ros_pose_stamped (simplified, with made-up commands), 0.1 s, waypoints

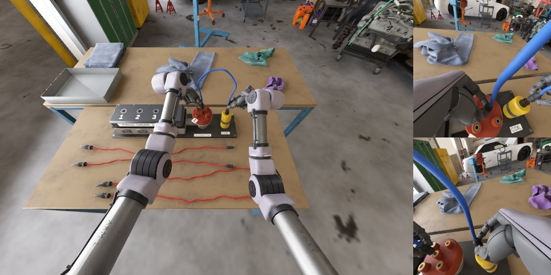R 729 -119 179, 5 72 -69, 95 -25 -20, 2, tips 14 35 124, 21 59 125, 5 45 63, -12 43 56, -28 40 51. L 736 33 179, -23 -62 -75, -95 -3 31, 0, tips 10 -36 124, 21 -54 126, 5 -45 63, -12 -43 56, -28 -40 51. Base. Head 0 59. Camera 228 0 697, 51 0 -86, 0 -100 0
right_pose: {position: {x: 0.7286, y: -0.1195, z: 0.1792}, orientation: {x: -0.753, y: -0.529, z: -0.246, w: 0.305}}
right_gripper: {position: 0.0020}
right_thumb: {thumb_x: 0.0144, thumb_y: 0.0350, thumb_z: 0.1240}
right_index: {index_x: 0.0215, index_y: 0.0586, index_z: 0.1254}
right_middle: {middle_x: 0.0050, middle_y: 0.0454, middle_z: 0.0625}
right_ring: {ring_x: -0.0118, ring_y: 0.0429, ring_z: 0.0560}
right_little: {little_x: -0.0277, little_y: 0.0402, little_z: 0.0507}
left_pose: {position: {x: 0.7360, y: 0.0326, z: 0.1794}, orientation: {x: 0.706, y: -0.614, z: 0.127, w: 0.329}}
left_gripper: {position: 0.0000}
left_thumb: {thumb_x: 0.0101, thumb_y: -0.0357, thumb_z: 0.1241}
left_index: {index_x: 0.0210, index_y: -0.0543, index_z: 0.1260}
left_middle: {middle_x: 0.0050, middle_y: -0.0446, middle_z: 0.0630}
left_ring: {ring_x: -0.0118, ring_y: -0.0429, ring_z: 0.0558}
left_little: {little_x: -0.0277, little_y: -0.0400, little_z: 0.0505}
base: {forward: 0.0000, left: 0.0000, turn_left: 0.000}
head: {pan: -0.001, tilt: 1.031}

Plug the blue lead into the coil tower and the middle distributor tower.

right_pose: {position: {x: 0.7285, y: -0.1185, z: 0.1739}, orientation: {x: -0.752, y: -0.527, z: -0.248, w: 0.309}}
right_gripper: {position: 0.0000}
right_thumb: {thumb_x: 0.0203, thumb_y: 0.0570, thumb_z: 0.1151}
right_index: {index_x: 0.0195, index_y: 0.0357, index_z: 0.1145}
right_middle: {middle_x: 0.0050, middle_y: 0.0446, middle_z: 0.0632}
right_ring: {ring_x: -0.0116, ring_y: 0.0422, ring_z: 0.0556}
right_little: {little_x: -0.0275, little_y: 0.0402, little_z: 0.0507}
left_pose: {position: {x: 0.7358, y: 0.0325, z: 0.1745}, orientation: {x: 0.704, y: -0.613, z: 0.130, w: 0.335}}
left_thumb: {thumb_x: 0.0187, thumb_y: -0.0587, thumb_z: 0.1151}
left_index: {index_x: 0.0193, index_y: -0.0307, index_z: 0.1142}
left_middle: {middle_x: 0.0050, middle_y: -0.0446, middle_z: 0.0629}
left_ring: {ring_x: -0.0117, ring_y: -0.0429, ring_z: 0.0557}
left_little: {little_x: -0.0273, little_y: -0.0393, little_z: 0.0510}
base: {forward: -0.0004, left: 0.0003, turn_left: 0.000}
head: {pan: 0.003, tilt: 1.030}
